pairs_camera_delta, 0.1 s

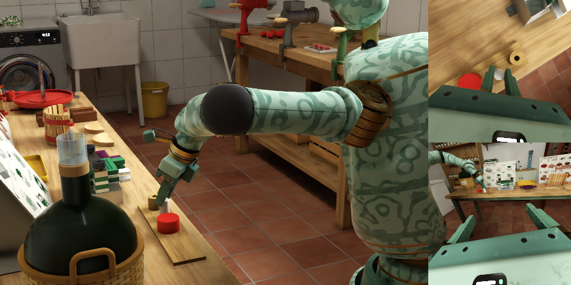R 338 -110 1776, -84 25 -48, -55 -38 75, 110. L -118 128 1345, -38 82 44, 36 -30 88, 22. Base. Camera 603, -2 -95 -32

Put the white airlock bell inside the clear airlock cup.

R: position x=+0 y=+0 z=+0 | L: position x=+0 y=-9 z=-4 rotation rx=+0.1 ry=+0.0 rz=+0.1 grip=-4 | base forward=+0 left=+0 turn_left=+0.0
